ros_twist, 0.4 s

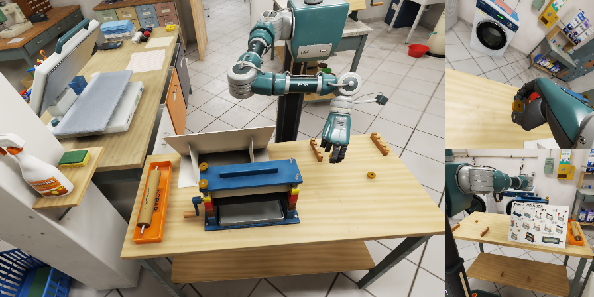R 555 -1 1043, 3 0 -100, 95 -33 3, 24, tips 15 28 124, 23 67 125, 7 67 124, -10 42 57, -22 41 52. Base. Camera 1078 -307 1630, -70 -8 -71, -2 99 -10

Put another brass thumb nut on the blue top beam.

twist: {linear: {x: 0.116, y: -0.182, z: 0.134}, angular: {x: -0.02, y: -0.02, z: -0.15}}
gripper: {position: 0.009}
thumb: {thumb_x: 0.000, thumb_y: 0.000, thumb_z: 0.000}
index: {index_x: 0.000, index_y: 0.000, index_z: 0.000}
middle: {middle_x: 0.000, middle_y: 0.000, middle_z: 0.000}
ring: {ring_x: 0.000, ring_y: 0.000, ring_z: 0.000}
little: {little_x: 0.000, little_y: 0.000, little_z: 0.000}
cmd_vel: {linear: {x: 0.000, y: 0.000}, angular: {z: 0.000}}
